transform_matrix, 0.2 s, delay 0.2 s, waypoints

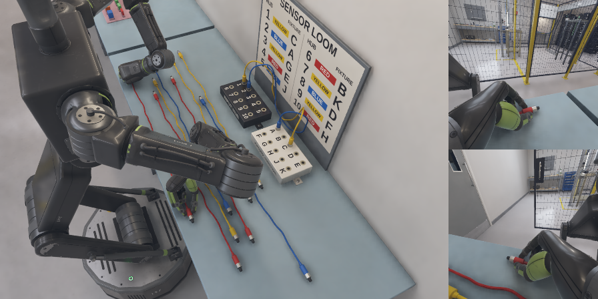R 192 -300 12, -6 -67 -74, -100 0 8, 2, tips 19 33 124, 16 57 126, 6 44 72, -10 40 65, -21 39 58. L 191 360 12, -8 67 -74, 100 2 -9, 1, tips 20 -34 125, 16 -58 126, 6 -44 71, -10 -40 62, -21 -40 56. Base. Camera 95 -758 896, 26 55 -79, 91 -42 0
right matrix: 0.051 -0.997 -0.055 0.192 -0.742 -0.001 -0.670 -0.300 0.668 0.075 -0.740 0.012; gripper: 0.002; thumb: 0.019 0.033 0.124; index: 0.016 0.057 0.126; middle: 0.006 0.044 0.072; ring: -0.010 0.040 0.065; little: -0.021 0.039 0.058
left matrix: 0.042 0.996 -0.081 0.191 0.744 0.023 0.667 0.360 0.666 -0.089 -0.740 0.012; gripper: 0.001; thumb: 0.020 -0.034 0.125; index: 0.016 -0.058 0.126; middle: 0.006 -0.044 0.071; ring: -0.010 -0.040 0.062; little: -0.021 -0.040 0.056
base: 0.000 0.000 0.000

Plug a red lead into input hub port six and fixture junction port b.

right matrix: 0.049 -0.997 -0.055 0.192 -0.746 0.000 -0.666 -0.301 0.664 0.073 -0.744 0.009; gripper: 0.000; thumb: 0.016 0.048 0.120; index: 0.018 0.042 0.121; middle: 0.006 0.044 0.069; ring: -0.010 0.040 0.061; little: -0.021 0.039 0.055
left matrix: 0.046 0.996 -0.078 0.190 0.743 0.017 0.669 0.361 0.667 -0.089 -0.739 0.010; gripper: 0.000; thumb: 0.017 -0.050 0.120; index: 0.019 -0.043 0.121; middle: 0.006 -0.044 0.066; ring: -0.009 -0.040 0.058; little: -0.021 -0.041 0.053
